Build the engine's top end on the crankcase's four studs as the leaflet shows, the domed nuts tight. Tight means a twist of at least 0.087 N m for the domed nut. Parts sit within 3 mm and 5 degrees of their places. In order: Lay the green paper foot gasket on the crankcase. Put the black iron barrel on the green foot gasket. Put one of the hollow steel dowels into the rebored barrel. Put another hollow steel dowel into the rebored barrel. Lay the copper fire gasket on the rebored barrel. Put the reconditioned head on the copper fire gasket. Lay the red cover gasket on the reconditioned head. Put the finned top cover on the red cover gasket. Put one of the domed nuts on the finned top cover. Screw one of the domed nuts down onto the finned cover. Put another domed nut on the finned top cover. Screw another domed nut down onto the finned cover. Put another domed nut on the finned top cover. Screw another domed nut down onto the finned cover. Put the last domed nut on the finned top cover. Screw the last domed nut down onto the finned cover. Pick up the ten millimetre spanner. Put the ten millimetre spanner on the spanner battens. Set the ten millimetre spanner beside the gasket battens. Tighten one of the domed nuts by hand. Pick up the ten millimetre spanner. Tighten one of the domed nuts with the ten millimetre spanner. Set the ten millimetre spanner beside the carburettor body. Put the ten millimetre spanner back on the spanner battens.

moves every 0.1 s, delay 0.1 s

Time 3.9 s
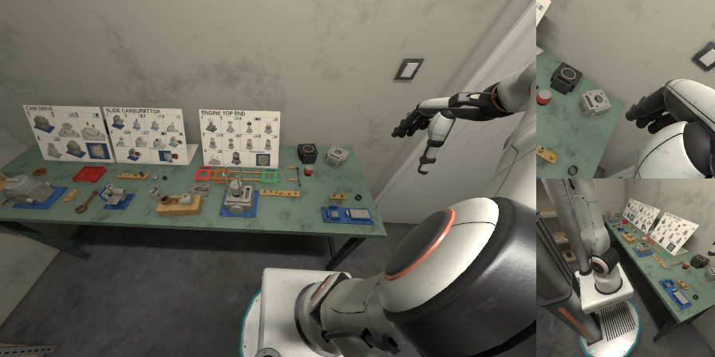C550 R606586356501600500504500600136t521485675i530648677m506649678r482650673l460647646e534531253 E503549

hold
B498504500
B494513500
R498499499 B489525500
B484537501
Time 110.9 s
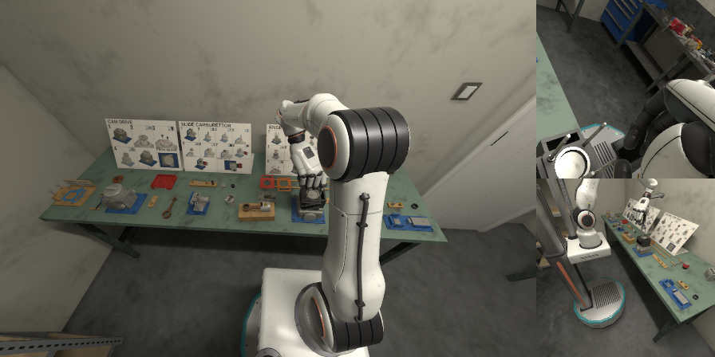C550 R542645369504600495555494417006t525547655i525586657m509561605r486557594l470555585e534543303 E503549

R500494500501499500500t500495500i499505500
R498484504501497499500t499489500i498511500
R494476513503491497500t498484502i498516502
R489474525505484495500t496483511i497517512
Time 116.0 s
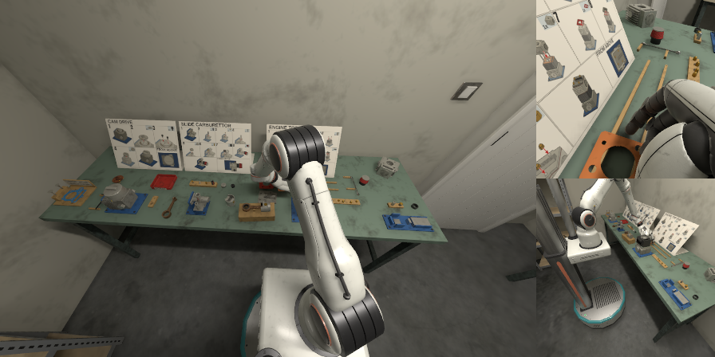C550 R522700416497590544600503500070t518501676i521624678m509562605r486557594l470555585e515563323 E503549

R508498499t504507501
R508500499t505507501
R505502499
R502505499t502502500
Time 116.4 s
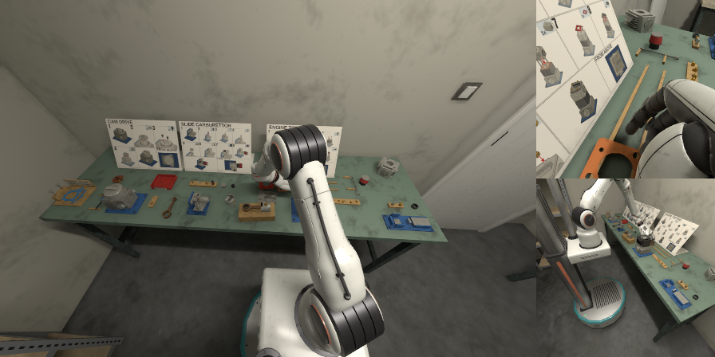C550 R524699416499590544600501500065t519507677i521624678m509562605r486557594l470555585e516563323 E503549

R501504499t501501500
R500502499
R498500499
R497500499
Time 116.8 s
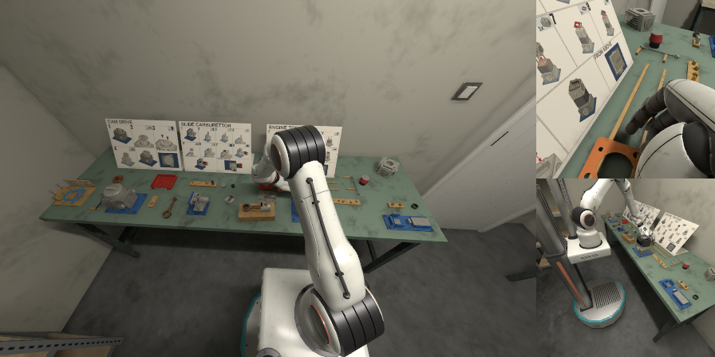C550 R525701416499590544600501500063t521509677i521624678m509562605r486557594l470555585e516564324 E503549

R496501500
R495501499
R496502499
R498502499
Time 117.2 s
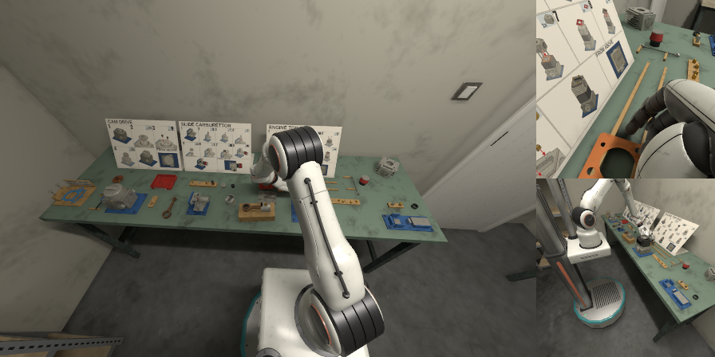C550 R523701416499590544600501500063t521509677i521624678m509562605r486557594l470555585e515565324 E503549

R500502499
R501501499
hold
hold
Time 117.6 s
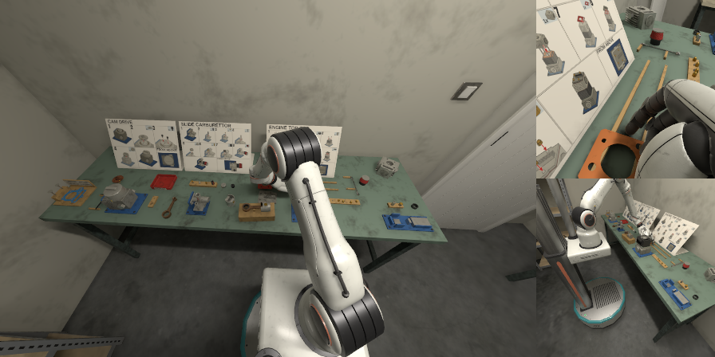C550 R522702416499590544600501500063t521509677i521624678m509562605r486557594l470555585e514566325 E503549

Rt500504500i500494500
R501500499
Rt500504500
Rt500504500i500494500
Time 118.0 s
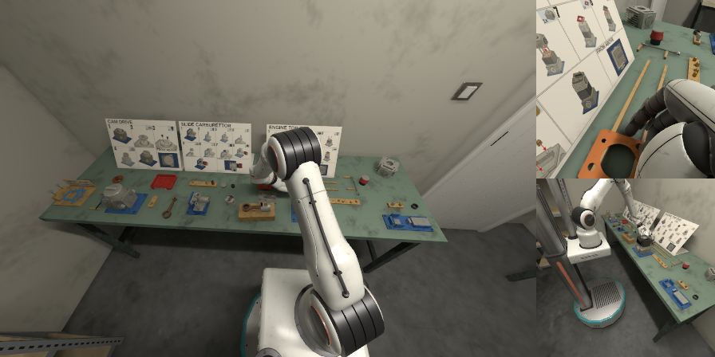C550 R522702416499590544600501500058t521511677i522619678m509562605r486557594l470555585e514566325 E503549

Rt500504500
Rt500504500i500495500
Rt500504500i500499500
Rt500503500i500497500m500500499r500500499l500500499
Ri500496500m500500496r500500496l500501497
Rt499503500i500495500m500500495l501500496
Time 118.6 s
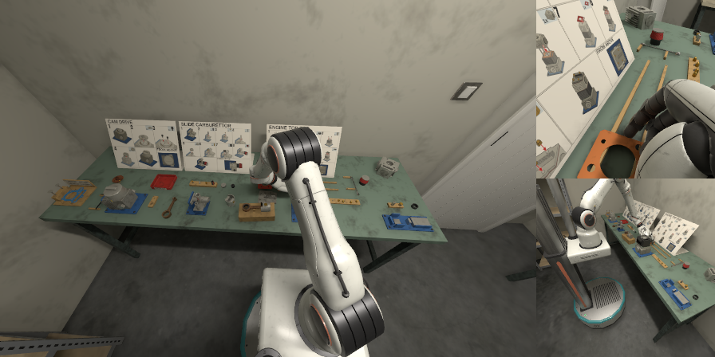C550 R522702416499590544600501500054t522514677i522616678m509562605r486557593l470555584e514566325 E503549

Rm500500495r500500496l501501496
Rm500500496r500501496l501501497
hold
hold
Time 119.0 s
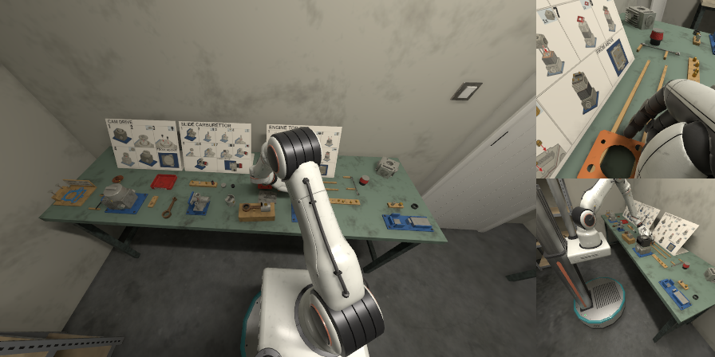C550 R522702416499590544600501500054t522514677i522616678m509562598r486558588l470557579e514566325 E503549

R500497499
R500492499
R500487499
R501482499t500505500i500496500m500501499r500501499l500500499
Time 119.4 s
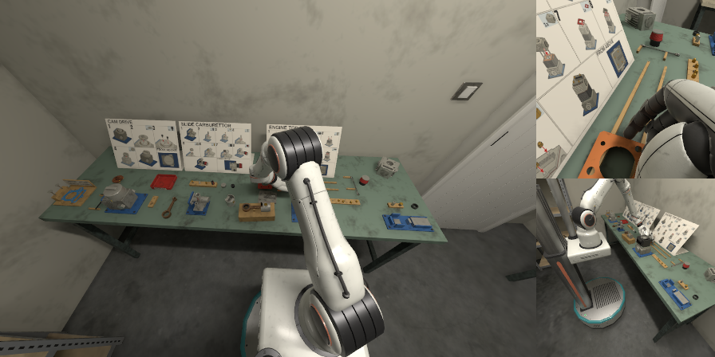C550 R522700416499590544600501500051t521515677i522613678m509562598r486558587l470557579e514565324 E503549

R501475499t500504500i500497500
R501466500i500497499
R501457500t501502499i500498491m500499509r500499507l500499506
R501462499t500504493
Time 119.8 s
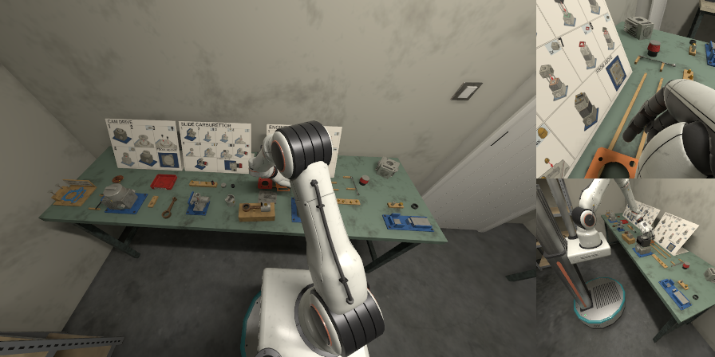C550 R522688416499590544600501500045t521519677i522609677m509563597r486559587l470557578e516559319 E503549

R501480499t500505491i500499491m500500507
Rt499503495i500497491
Rt500497504i501496491
Rt500499502i501496491
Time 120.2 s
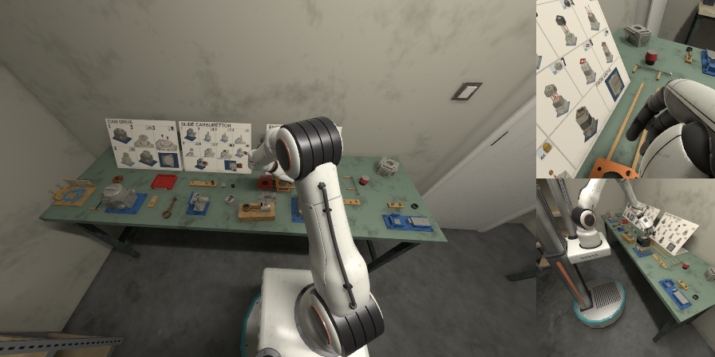C550 R522681416499590544600501500038t521524670i522605664m509562606r486558593l469556584e518554315 E503549

Rt501505493i501496494
Rt501507487i501495497
Rt500505489i501495499
Rt501503491i501495500
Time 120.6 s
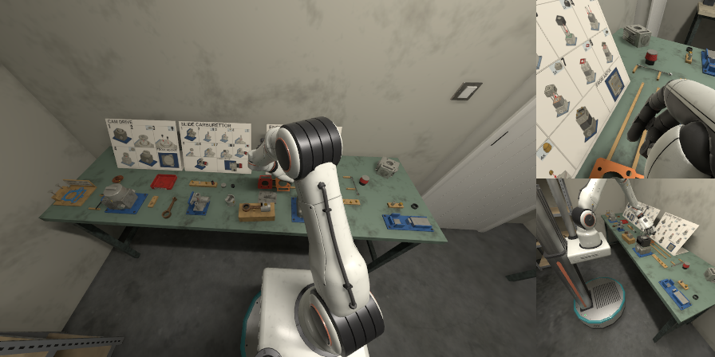C550 R522681416499590544600501500031t522529663i523599657m509562606r486558594l469556584e518554315 E503549

Rt501504493i501495500
Ri500495500
Rt500503498i500495500
Rt500503500i500495500
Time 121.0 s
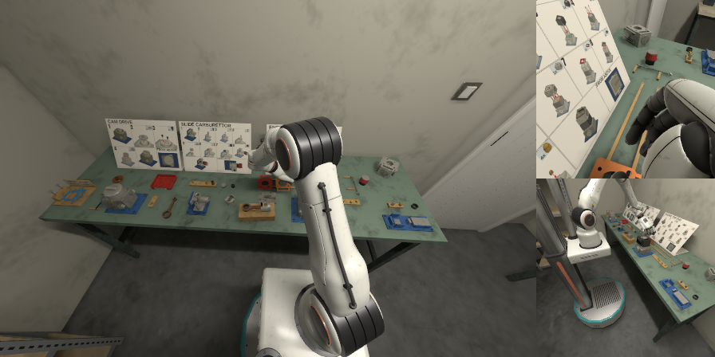C550 R522681416499590544600501500024t523533655i524593657m509562605r486558594l469556584e518554315 E503549

Rt501504500i501495500
Rt502506500i501495500
Rt501506500i500495500
Ri500495500
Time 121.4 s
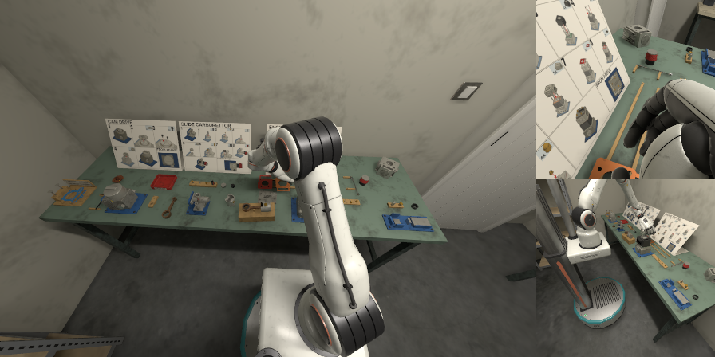C550 R522681416499590544600501500016t524538655i525588657m509562605r486558594l469556584e518554315 E503549

Rt500504500i500495500
Rt500501500i499505500
R503503500496500500500
R505509501492500499500
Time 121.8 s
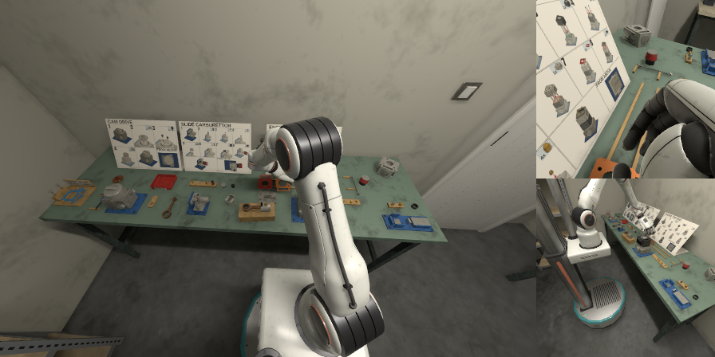C550 R522681416499590543600501500011t524542655i525587657m509562605r486558594l469556584e518554315 E503549

R507514502489500499500
R507515503487500498500
R508516503487500498500i500501499
R507517503487500498500
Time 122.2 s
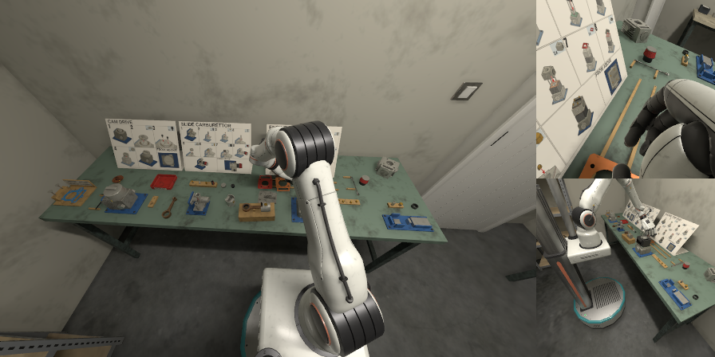C550 R525688417502596527600498500014t524541655i524591657m509562606r486558594l469556584e518559321 E503549

R508517503487500498500
R508516503487500498500
R507515502488500499500
R505512502491500499500
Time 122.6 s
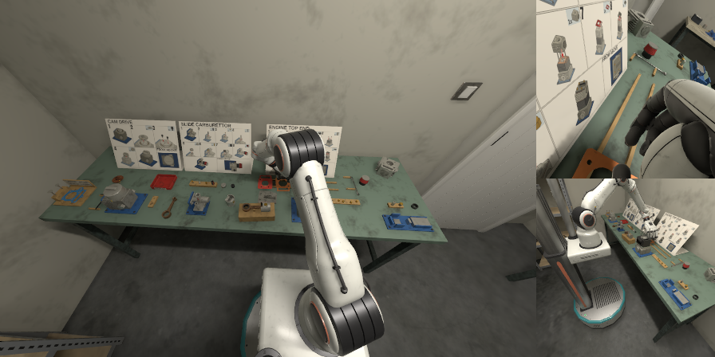C550 R528696417505600507600495501014t524541655i525592656m509562606r486558594l469556584e518570329 E503549

R504507501495500499500
hold
R501499499
hold
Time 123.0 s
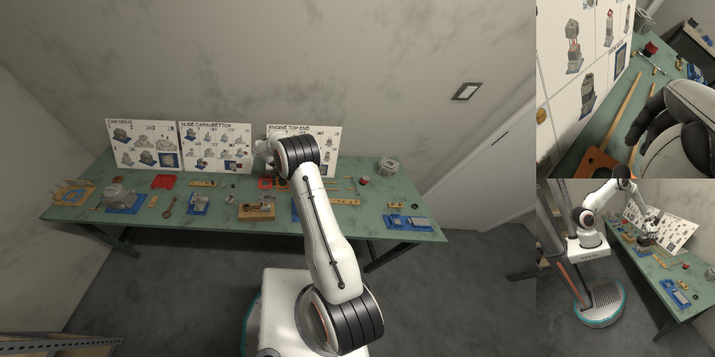C550 R529699417506600500600494501014t524541655i525592656m509562606r486558594l469556584e518576333 E503549

hold
R500503499
R501508499
R501512499
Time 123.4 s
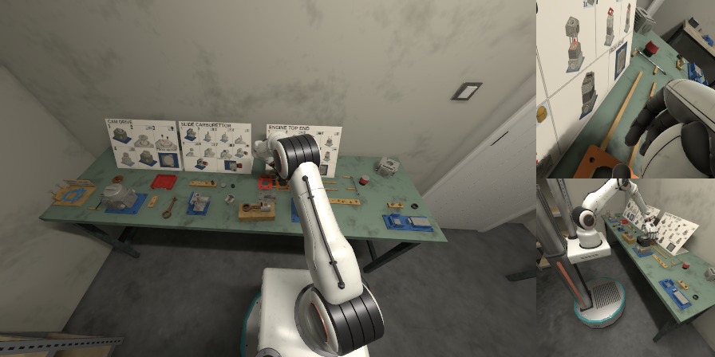C550 R529700417506600500600494501014t524541655i525592656m509562606r486558594l469556584e518576333 E503549

R501512499500499501500
R500511499
R501510499
R501506499
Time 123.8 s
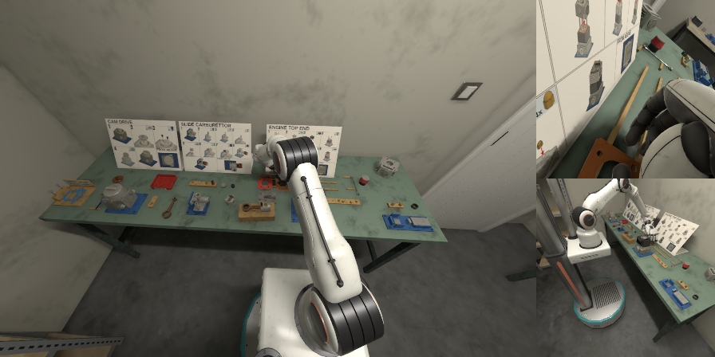C550 R529705417506600500600494502014t524541655i525592656m509562606r486558594l469556584e517579334 E503549

hold
hold
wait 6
Rt500506499i500495500
hold
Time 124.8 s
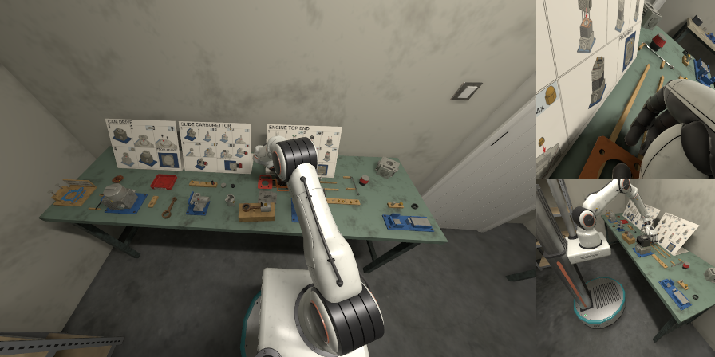C550 R529706417506600500600494502014t524541655i525592656m509562606r486558594l469556584e517580335 E503549

Rt500505500
Ri500495500
Rt500501500i500495500
Rt500502500i501495500
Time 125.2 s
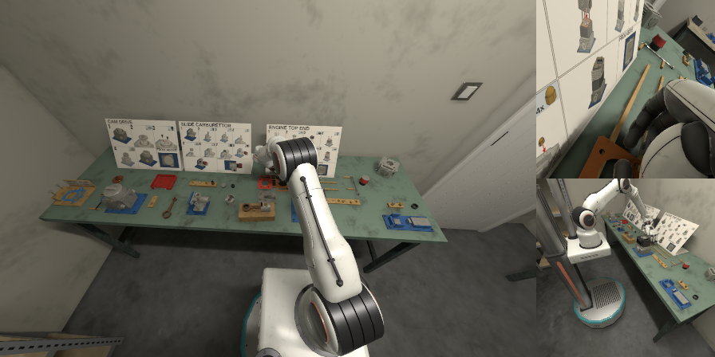C550 R529706417506600500600494502006t524547655i525586657m509562605r486558594l469556584e517580335 E503549

Rt500503500i501495500
Rt500503500i501495500
Rt500504500i500495500
Rt500500499i500499499
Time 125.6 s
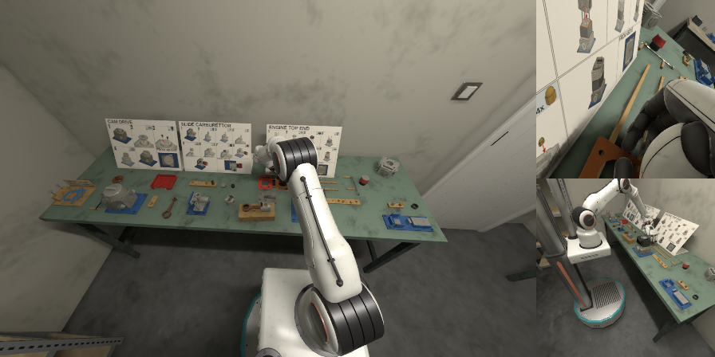C550 R529706417506600500600494502001t524549655i526581657m509562605r486558594l469556584e517580335 E503549

R501499499t500502499i500497498m500500498r500500498l501500499
Rt501503498m500499495r500500496l501501496
Ri501496499
Rm500500495r499500496l501501496
Rt500503499m500500495r499500496l500501497
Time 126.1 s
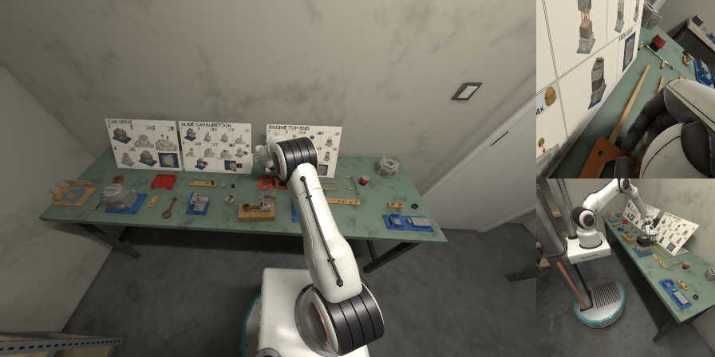C550 R529706417506600500600494502000t524550654i526580657m509561601r486558590l470557581e517579335 E503549

Ri500496498r500500496l500501497
Rm500500496r500501496l500501497
Rm500500496r500501496l500501497
hold
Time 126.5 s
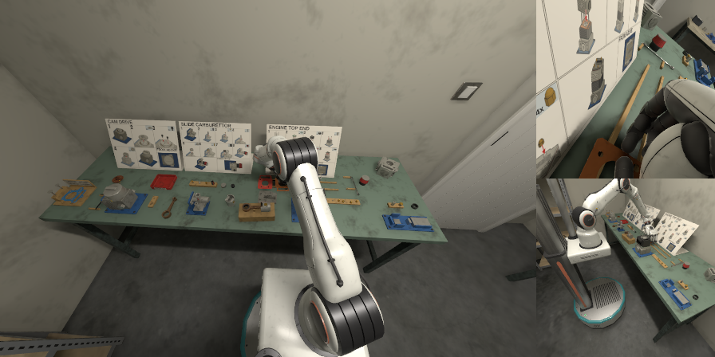C550 R529706417506600500600494502000t524551654i526580657m509561596r486558586l469558577e517579335 E503549

Rm500501497r500501497l500500498
R501498499
R501497499m500502499r500502498
R501496499
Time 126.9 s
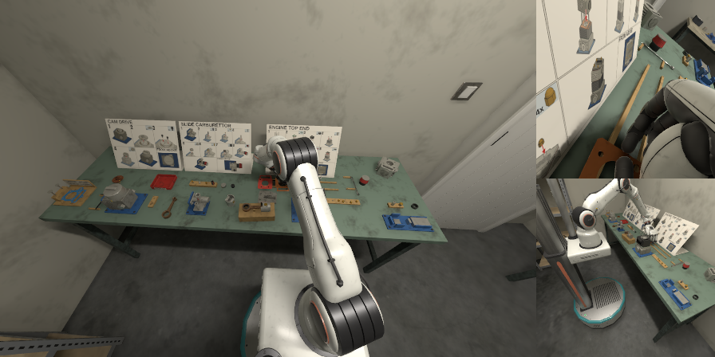C550 R529706417506600500600494502000t524551654i526580657m509562592r486559582l469558574e517579335 E503549

R501495499
R500492499
R500491499
R501490499
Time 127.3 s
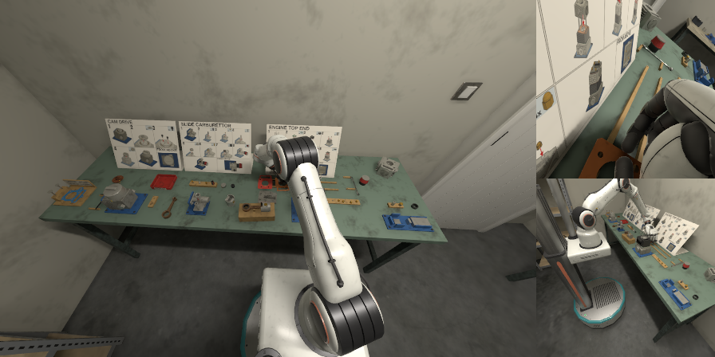C550 R529704417506600500600494502000t524550654i526579657m509563592r486560581l469558574e517578334 E503549

R501492500
R501495500
hold
R501499499
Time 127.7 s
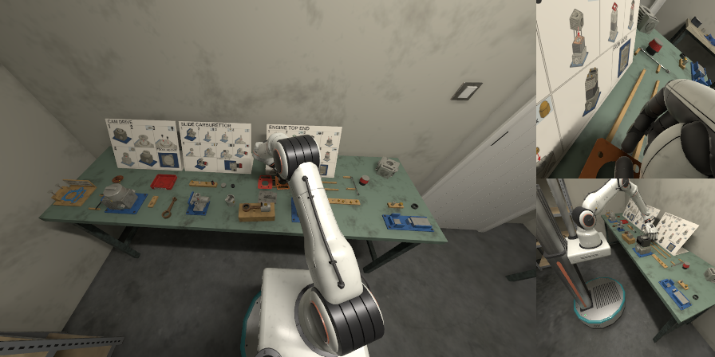C550 R529701418506600500600494502000t524550654i526579657m509564592r486560581l469558574e518577333 E503549

hold
R501495499
R501488499
R502479501500498500500
R503470503500494500500
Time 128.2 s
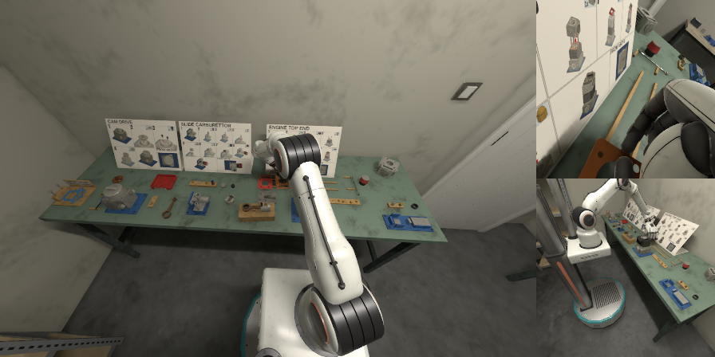C550 R529698417506600500600494502000t524550654i526579657m509564592r486560581l469558574e518575332 E503549

R506460506500489500500
R509454508500484501500
R511450510499480501500
R513449508499477500500
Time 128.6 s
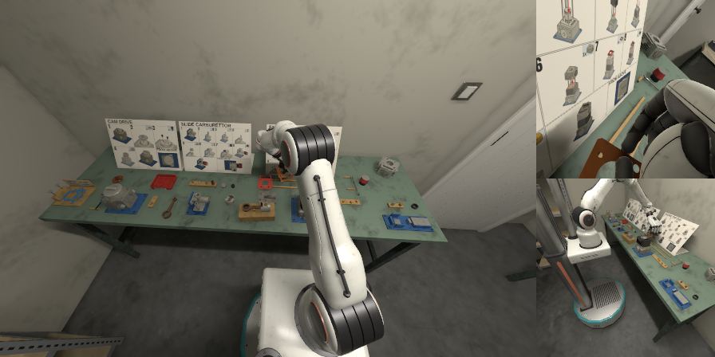C550 R532681421505600501598495522000t524550654i526579657m509564592r486560581l469558574e521564326 E503549

R515449504500474500500
R517451498500472501500
R518454490500471501500
R518459480500471501500
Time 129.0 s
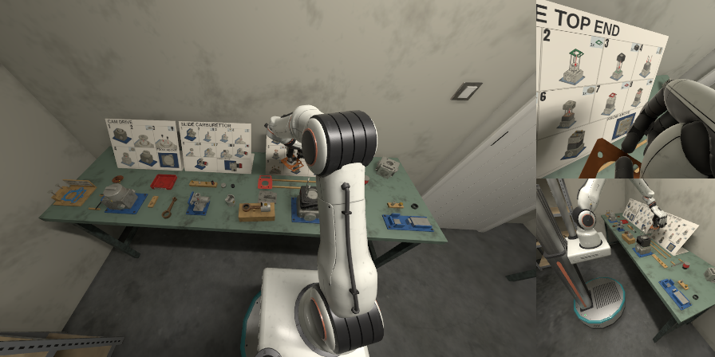C550 R538660422504600502581496558000t524550654i526579657m509564592r486560581l469558574e529549312 E503549

R518465470500471502500
R518471462500471502500
R516477459500474501500
R512485460500478501500
